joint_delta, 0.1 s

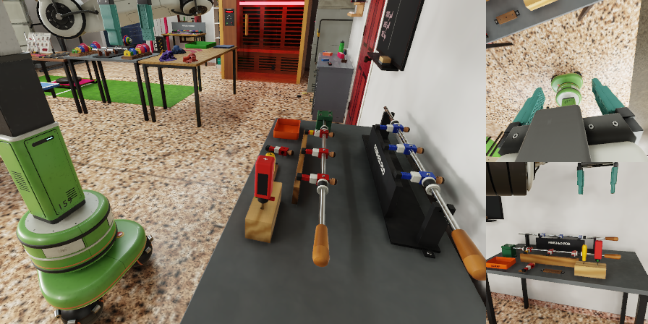R joints -38 96 62 116 -109 -112 -83, 648 -100 1309, 0 0 -100, 0 -100 0, 94. Torso joints 544. Base. Camera 1117 -623 1366, -31 81 -50, 93 36 0

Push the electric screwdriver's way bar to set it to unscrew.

R500501500500500500500500 B501500500
